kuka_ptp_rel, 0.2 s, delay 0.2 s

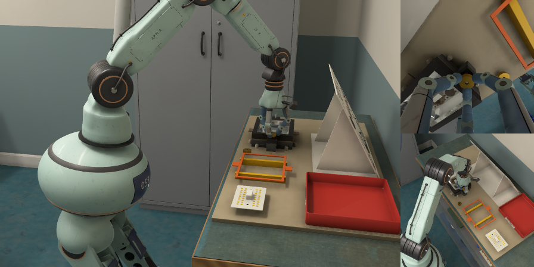R joints -31 33 98 -5 43 -163, 436 270 78, 1 0 -100, -95 -30 -1, 21, tips 0 -20 146, 16 9 146, -15 9 146. Torso joints 287. Base. Camera 509 -1284 617, -19 92 -33, 98 20 1

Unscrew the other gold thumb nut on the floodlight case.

GRIP(33.4)
SET_thumb({thumb_x 0.0, thumb_y -4.2, thumb_z 0.3})
SET_index({index_x 4.5, index_y 1.9, index_z 0.3})
SET_middle({middle_x -4.6, middle_y 2.7, middle_z 0.4})
